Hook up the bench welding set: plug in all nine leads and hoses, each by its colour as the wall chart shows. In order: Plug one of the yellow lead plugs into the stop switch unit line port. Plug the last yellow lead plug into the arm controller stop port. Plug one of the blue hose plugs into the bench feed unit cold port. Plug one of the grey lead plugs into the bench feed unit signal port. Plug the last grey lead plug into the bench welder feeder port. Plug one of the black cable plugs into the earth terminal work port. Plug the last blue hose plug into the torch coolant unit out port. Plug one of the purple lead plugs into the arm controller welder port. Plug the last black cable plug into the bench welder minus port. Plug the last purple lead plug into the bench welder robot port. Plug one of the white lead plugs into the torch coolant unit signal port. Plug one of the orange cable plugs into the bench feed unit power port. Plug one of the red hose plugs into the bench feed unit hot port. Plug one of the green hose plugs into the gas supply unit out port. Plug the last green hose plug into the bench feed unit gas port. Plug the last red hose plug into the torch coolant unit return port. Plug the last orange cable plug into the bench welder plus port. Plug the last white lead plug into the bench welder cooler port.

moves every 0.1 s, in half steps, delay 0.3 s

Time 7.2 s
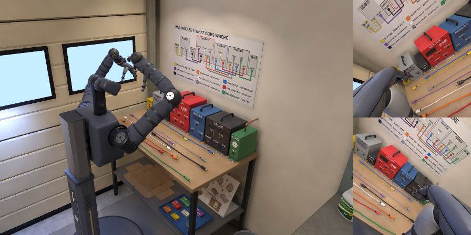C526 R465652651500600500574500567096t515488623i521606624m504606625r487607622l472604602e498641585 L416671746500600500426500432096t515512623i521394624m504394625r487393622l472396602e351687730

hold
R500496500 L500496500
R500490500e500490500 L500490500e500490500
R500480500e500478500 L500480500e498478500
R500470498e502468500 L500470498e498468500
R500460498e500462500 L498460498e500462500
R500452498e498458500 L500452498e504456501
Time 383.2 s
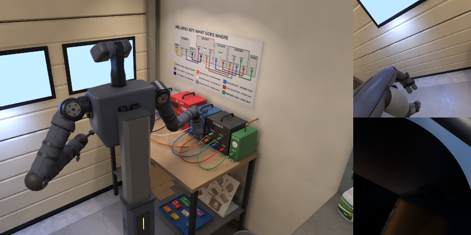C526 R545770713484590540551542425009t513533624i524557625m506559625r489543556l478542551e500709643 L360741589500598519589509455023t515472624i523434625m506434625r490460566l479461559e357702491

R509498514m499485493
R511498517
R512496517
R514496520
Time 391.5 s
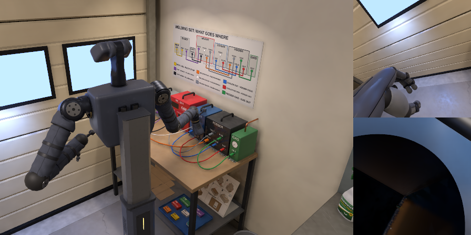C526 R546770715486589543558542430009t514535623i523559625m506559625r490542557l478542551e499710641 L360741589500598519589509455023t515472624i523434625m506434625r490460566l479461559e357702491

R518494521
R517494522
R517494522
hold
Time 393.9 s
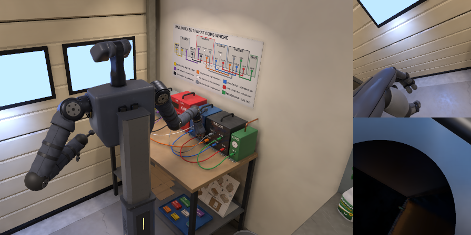C526 R548770717486590542558542430009t509536623i523560625m504560625r490543556l478542551e502708644 L360741589500598519589509455023t515472624i523434625m506434625r490460566l479461559e357702491

R495500495t508523491i499487495m501487494
R495502495t507521492m501488494
Rt506520493i497488496m501489495
Rt505520493i498489496
Rt505519493i498490496m500490495
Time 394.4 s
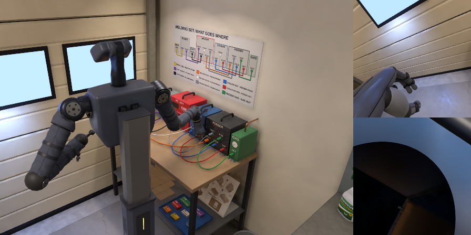C526 R548770717487589543558542431009t511536623i524560625m505560625r490543556l478542551e501709642 L360741589500598519589509454023t515472624i523434625m506434625r490460566l479461559e357702491

Rt503515495i499493497m499493496
Rt501505499i499498499m499497499
Rt500499500i500501500m500501500
Rt500498500i500502500m500502500
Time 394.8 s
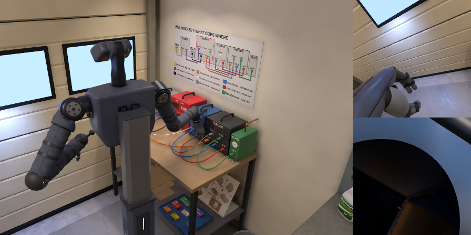C526 R548770716487589543558542431009t512535623i524559625m507559625r490543556l478542551e501709642 L360741589500598519589509454023t515472624i523434625m506434625r490460566l479461559e357702491

Rt500497500i500503500m500503500
Rt500497500i500504500m500504500
Rt501496500i500504500m500504500r500500503l500498504
Rt502497500r500499504l500499503
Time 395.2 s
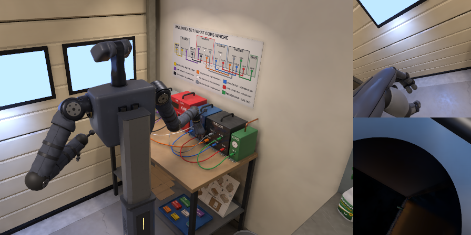C526 R548770716487589543558542431013t512533624i524561625m506561625r490543556l478542551e500709642 L360741589500598519589509454023t515472624i523434625m506434625r490460566l479461559e357702491

R500498500t503498500r500498507l501498505
Rl501500503
R500498498t501500501r499500503l500500503
R499490494r500500502l500500502
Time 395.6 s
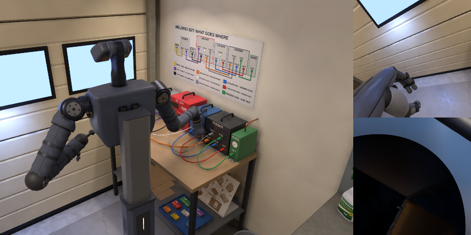C526 R547770716487589543558542431022t513528624i524566625m506566625r490542560l478540554e500709642 L360741589500598519589509455023t515472624i523434625m506434625r490460566l479461559e357702491

R497480485r500500502
R488472473l500500501
R474470459r500500501l500500501
R456476449e474534445
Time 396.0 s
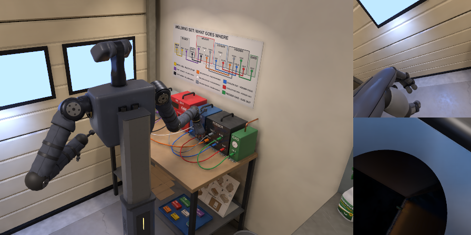C526 R547768715487589543558542431023t514528625i524566625m506566625r490541564l478540558e500711640 L360741589500598519589509455023t515472624i523434625m506434625r490460566l479461559e357702491

R447484445
R463492465
R488498489l501499501
hold
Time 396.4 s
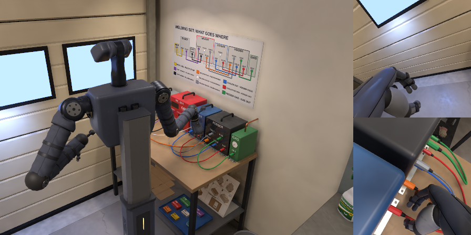C526 R540763706487589543558542431023t514528625i524566625m506566625r490541566l478540559e494717629 L360741589500598519589509455023t515472624i523434625m506434625r490460566l479461559e357702491

hold
hold
R498498500
R489492493498492500500
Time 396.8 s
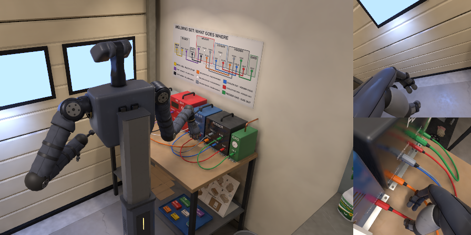C526 R537762703487589543558542431023t514528625i524566625m506566625r490541566l479539560e493718628 L360741589500598519589509455023t515472624i523434625m506434625r490460566l479461559e357702491

R473484484497478497500
R462480477495470495500
R459478474495468495500
R459476474497468495500t501500500
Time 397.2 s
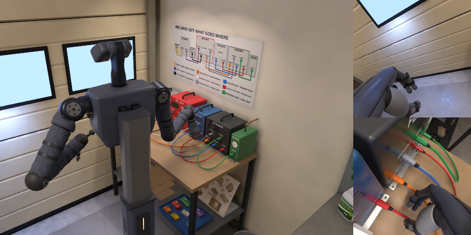C526 R536761702485590542562541433023t514528625i524566625m506566625r490541566l479539560e492719625 L360741589500598519589509455023t515472624i523434625m506434625r490460566l479461559e357702491

R459476472497468495500
R461476475497468495500
R458478476495468495500e511504461
R469482483497474497500
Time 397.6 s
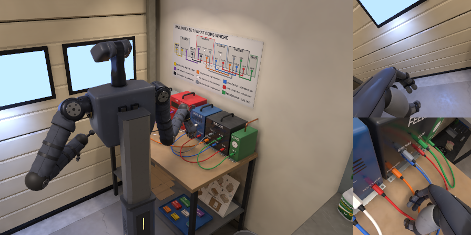C526 R526756696480592535578536449023t515528625i524566625m506566625r490541566l479539560e491721616 L360741589500598519589509455023t515472624i523434625m506434625r490460566l479461559e357702491

R486492491
R497500497500498500500
hold
hold
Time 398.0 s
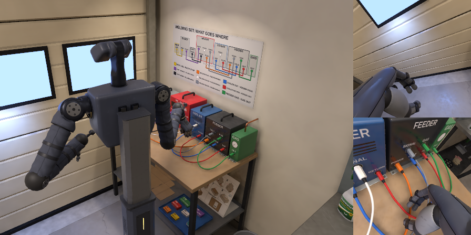C526 R519752691476593528588533466023t515528625i524566625m506566625r490541566l479539560e493722610 L360741589500598519589509455023t515472624i523434625m506434625r490460566l479461559e357702491

B500500504
B500500512
B500500519
B500500515
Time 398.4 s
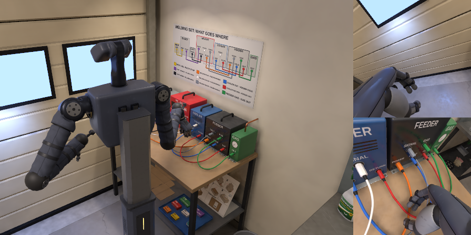C526 R518752691476593528588533466023t515528625i524566625m506566625r490541566l479539560e493722610 L360741589500598519589509455023t515472624i523434625m506434625r490460566l479461559e357702491

B503500506
B512500502
B523500503
B535500506
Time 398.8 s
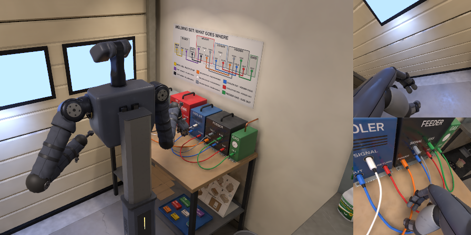C526 R513752694475593527589533469023t515528625i524566625m506566625r490541566l479539560e490722612 L359741585499598519590509458023t515472624i523434625m506434625r490460566l479461559e359702488

B545500508
B552501510
B558501511
B562501510
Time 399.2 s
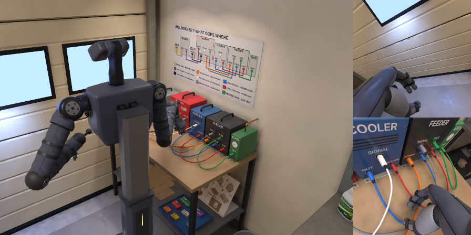C526 R505752704475593527590533470023t515528625i524566625m506566625r490541566l479539560e481722625 L352740593499598519591509459023t515472624i523434625m506434625r490460566l479461559e352702498

B564500509
R500500502 B564501510
B562501511
B556501510
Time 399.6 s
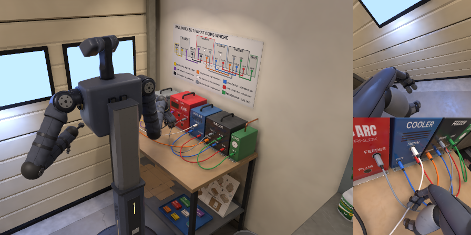C526 R484752727474593526591533473023t515528625i524566625m506566625r490541566l479539560e463722647 L335740612498598519592509462023t515472624i523434625m506434625r490460566l479461559e338702517

B549500507
B540500506
B530500505
B519500504
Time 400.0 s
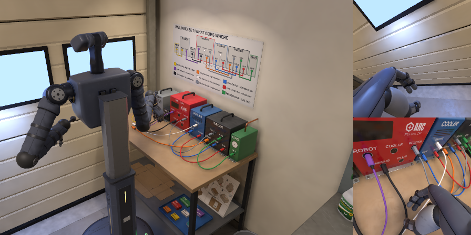C526 R462752750473593524592532476023t515528625i524566625m506566625r490541566l479539560e445722668 L317741630498598519593508465023t515472624i523434625m506434625r490460566l479461559e324702534

B508500501
hold
hold
hold
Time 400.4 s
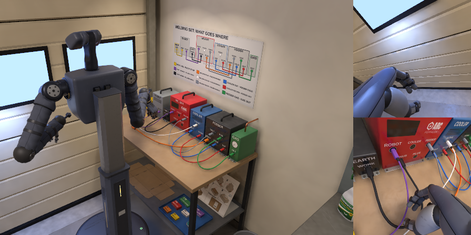C526 R453752760473593524592532477023t515528625i524566625m506566625r490541566l479539560e438722676 L309741638498598519594508466023t515472624i523434625m506434625r490460566l479461559e319702540

hold
hold
R484504496499486494500t500498500i500502500m500502500
R469508491500470490500
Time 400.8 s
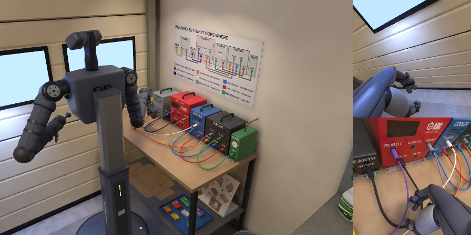C526 R454752759473593525592533477023t515528625i524566625m506566625r490541566l479539560e439722676 L310740637498598519594509466023t515472624i523434625m506434625r490460566l479461559e319702540

R464510488501464488500
R463510490503466488500e520498468
R465510490505466489500e544492471
R465512490505466489500e565486478
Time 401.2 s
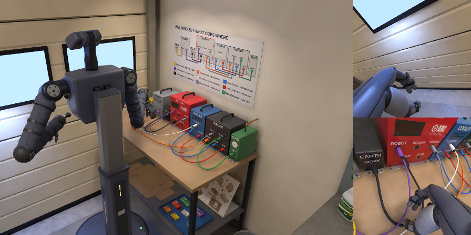C526 R450753758475594521596528491026t515526625i524567625m506567625r490541566l479539560e440722671 L310741637498598519594509466023t515472624i523434625m506434625r490460566l479461559e319702540

R465512490505466489500e563484484
R466512488505464489500e543486483
R464510488507464489500e527490480
R463510490506466491500e523492481
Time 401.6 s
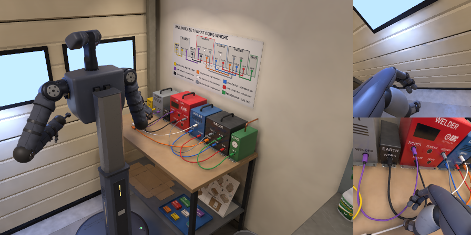C526 R442756756479596517597518517026t515526625i524568625m506568625r490541566l479539560e452720666 L310741637498598519594509466023t515472624i523434625m506434625r490460566l479461559e319702540

R463510490506466491500e513494478
R465512490508466492500e508496473
R466512488510466492500
R468510488510468492500
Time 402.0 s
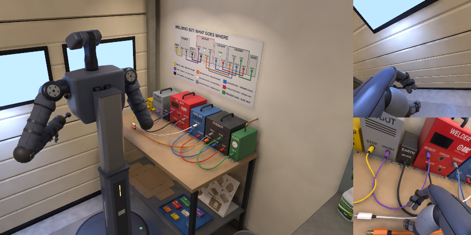C526 R435758753482597516591510540027t515526625i524568625m506568625r490541566l479539560e456718663 L310741637498598519594509466023t515472624i523434625m506434625r490460566l479461559e319702540

R481504494505480495500
R494502499
hold
R500500500
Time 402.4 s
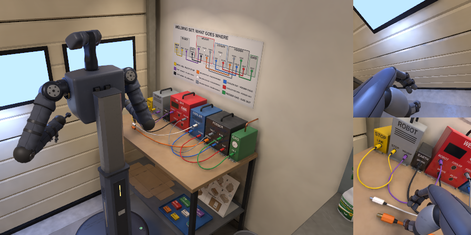C526 R427760751485597518577500563027t515526625i524568625m506568625r490541566l479539560e459717658 L310741637498598519594509466023t515472624i523434625m506434625r490460566l479461559e319702540

R500502502502500500500
R492510508513496505500
R482522516525494508500e502496482
R477532519531494509500e509494490
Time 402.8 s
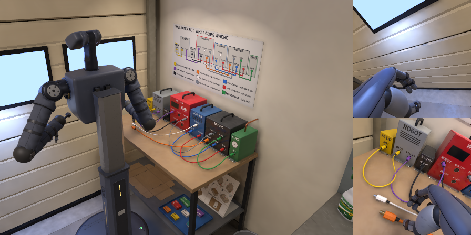C526 R426760751485597518577500564027t515526625i524568625m506568625r490541566l479539560e459717658 L310741637498598519594509466023t515472624i523434625m506434625r490460566l479461559e319702540

R477542519529492509500e513494499
R485552511519494506500e502500500
R493558505
R498550502
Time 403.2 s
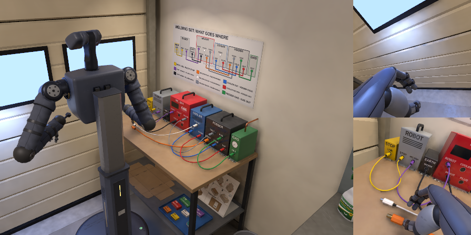C526 R422766755479591535574492567027t515526625i524568625m506568625r490541566l479539560e461716656 L310741637498598519594509466023t515472624i523434625m506434625r490460566l479461559e319702540

R500536500
R500518498
R500506498
R500506500500500500500
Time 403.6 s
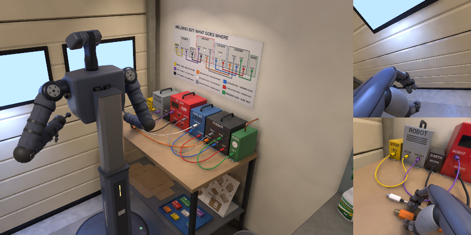C526 R421777757476589539573490568027t515526625i524568625m506568625r490541566l479539560e458717656 L310741637498598519594509466023t515472624i523434625m506434625r490460566l479461559e319702540

Rt498498500
hold
Rt498504500i500496500m500496500
Rt499504500m500495500
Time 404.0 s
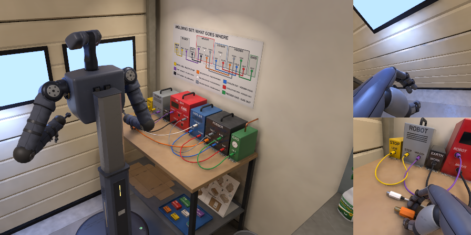C526 R421778756476588540573490568025t516527624i524568625m506568625r490541566l479539560e458717656 L310741637498598519594509466023t515472624i523434625m506434625r490460566l479461559e319702540

Rt499505500i500495500m500495500
Rt499504500i500495500m500495500
Rt499502500i500495500m500495500
R500506498t499499500i499501500m500495500
Rt500505498i499498499m499498499
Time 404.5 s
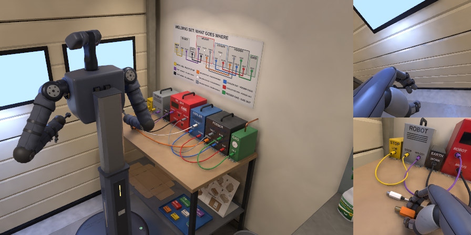C526 R421778757476588540573489568018t516531624i524564625m507565625r490541566l479539560e458717656 L310741637498598519594509466023t515472624i523434625m506434625r490460566l479461559e319702540

Rt500513496i499494498m499496498r500500498l500501498
Rt501520493i499490497m499492496r500500497l501500497
Rt502520493i498489497m499490496r500500497l501500497
Rr500500497l501500497
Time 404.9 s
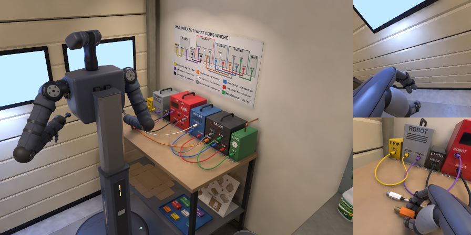C526 R421778757476588540573489568016t516531624i524562625m507563625r490541566l479539560e458717656 L310741637498598519594509466023t515472624i523434625m506434625r490460566l479461559e319702540

Rr500500497
Rt502519494r500500497l500500498
Rr500500497l500500498
hold
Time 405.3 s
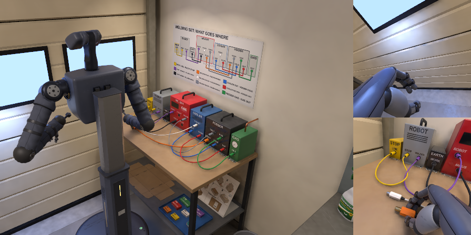C526 R421778757476588540573489568014t515533624i524561626m506562625r490540562l479539556e458717656 L310741637498598519594509466023t515472624i523434625m506434625r490460566l479461559e319702540

R501502496r500501497l500501498
R502486498
R504464499498502500500
R512442501500512498500t501513496i499493497m500493497r499501499l500501499e507496495
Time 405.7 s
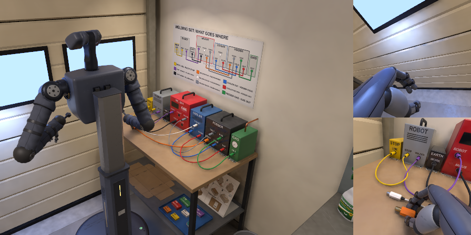C526 R421778757476588540573489568014t515533624i523561626m506562625r491540559l479539553e458717656 L310741637498598519594509466023t515472624i523434625m506434625r490460566l479461559e319702540

R519436498502524498500e507498504
R525444500503532497500t501514495i499492497r499501499l500501499e501500513
R529456500503534495500t502516495m500492497r500502499e485506511
R530464503501536494500t502519493i499490497m500491496e487508520
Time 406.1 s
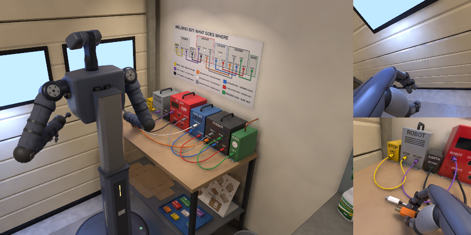C526 R423769756479588542577489563014t515533624i523561625m506562625r490542557l479541552e459716655 L310740637498598519594509466023t515472624i523434625m506434625r490460566l479461559e319702540

R531470501501538494500e486510525
R530470503501538494500e473512520
R530472503501538494500e467512519
R531474501501536494500e473510527
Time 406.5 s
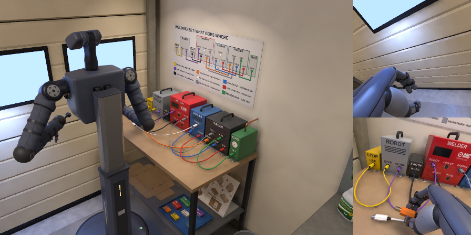C526 R430759756494588547590485540014t515533624i524561625m506562625r490543556l478541551e457718659 L310741637498598519594509466023t515472624i523434625m506434625r490460566l479461559e319702540

R533476501501536494500e475510527
R535478500499538494500t502516495i498492498m499492497e471508526
R539478499499538494500t502518494i498491497m499491496
R544480498499536494500t502516495i498492497m499492496
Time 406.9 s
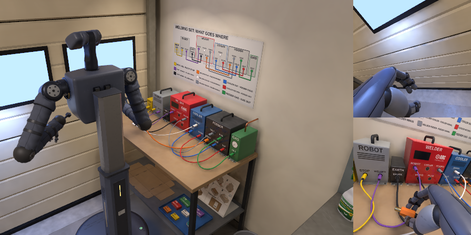C526 R437753757511587547597481513013t515533624i524561625m507562625r490543556l478541551e451720664 L310741637498598519594509466023t515472624i523434625m506434625r490460566l479461559e319702540

R546482496499536494500t502513496i499493498m500493497
R552486496497538493500t502515496i499492498m500492497
R559488493497538493500t502518494i498491497m500491496
R568492491497536493500t503520493
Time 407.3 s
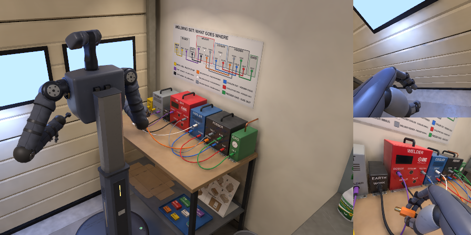C526 R447749756527587542596477486014t515533624i524561625m506562625r490543556l478541551e445721669 L310741637498598519594509466023t515472624i523434625m506434625r490460566l479461559e319702540

R579498487497536495500
R590504482497536495500m499490496e493502511
R595512479497536495500i499490497
R597522479497534495500t502517494i499491497m499491496e496498516
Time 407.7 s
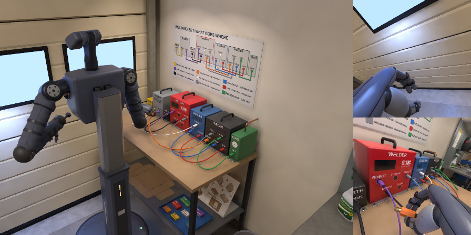C526 R461747754541586531587472460014t515533624i523561625m507562625r490543556l478541551e444721674 L310741637498598519594509466023t515472624i523434625m506434625r490460566l479461559e319702540

R596532483497532495500t502519493i499490496e493498521
R585554487497528495500e494498527
R573570494497522497500m500491496e496494536
R555580500498516498500i498491497
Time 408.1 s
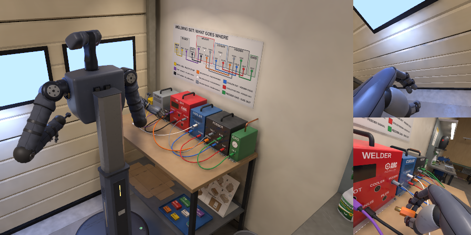C526 R483750749550585517573469439014t515533624i524561625m506562625r490543556l478541551e443721677 L310740637498598519594509466023t515472624i523434625m506434625r490460566l479461559e319702540

R538578505500510498500
R519550504500504500500
hold
R498500498500500500500
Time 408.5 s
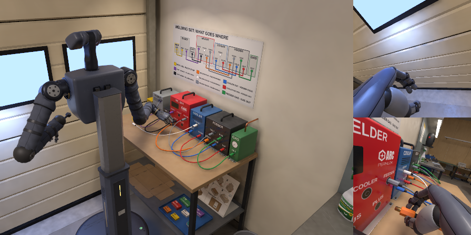C526 R498766747554584507562466429013t515533624i524561625m506562625r490543556l478541551e442719686 L310740637498598519594509466023t515472624i523434625m506434625r490460566l479461559e319702540

Rt501513496i499493498m500493497
R500500500
R502500502
R517498514
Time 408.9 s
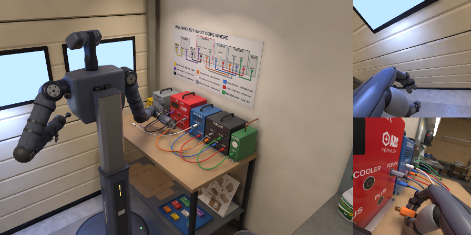C526 R499770748554584506560466428013t515533624i524561625m506562625r490543556l478541551e442719687 L310741637498598519594509466023t515472624i523434625m506434625r490460566l479461559e319702540

R535494528502500498500
R536494531t502515496
R528498523
R517500514t501514496m499493497
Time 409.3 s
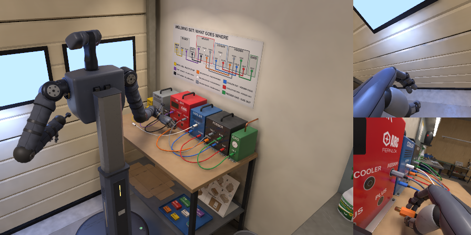C526 R502770750555583506560466428014t515532624i524561625m507562625r490543556l478541551e444717691 L310741637498598519594509466023t515472624i523434625m506434625r490460566l479461559e319702540

R510498509
R507498506
R507498506
R508500508
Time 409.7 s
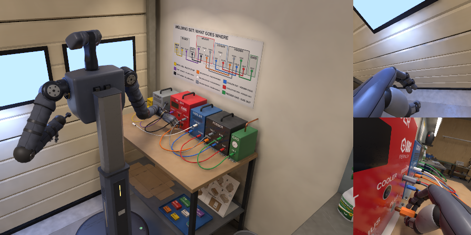C526 R508769754555583507560466428014t516532625i524561625m506562625r490543556l478541551e446715695 L310740637498598519594509466023t515472624i523434625m506434625r490460566l479461559e319702540

R508500508
R507500506t502515495
Rt503517494i499492497m500492496
Rt503519493i498491497m500491495
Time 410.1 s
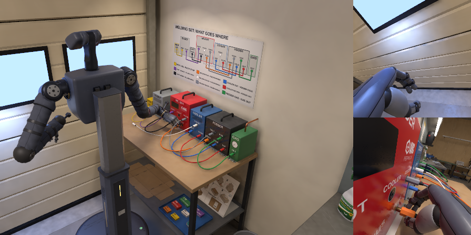C526 R509769755555583507560466428014t515532625i524561625m506562625r490543556l478541551e447714697 L310741637498598519594509466023t515472624i523434625m506434625r490460566l479461559e319702540

hold
Rt503521493i498490497m499490496
R506500508t505529488i498486495m499486494
R511500513
